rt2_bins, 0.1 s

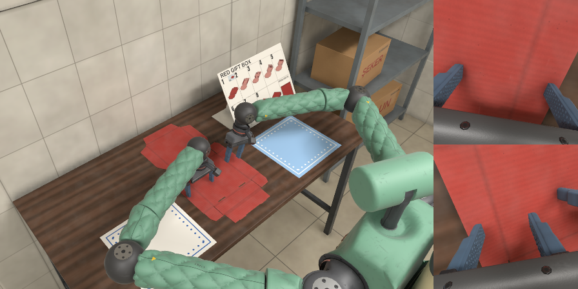R 725 -91 58, 1 29 -96, 3 96 29, 60. L 730 90 15, 0 0 -100, 4 100 0, 110. Base. Camera -81 777 1214, 53 -51 -68, -70 -72 0

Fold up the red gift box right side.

0 128 121 123 128 128 128 116 128 128 128 128 128 128 0 128 128 128
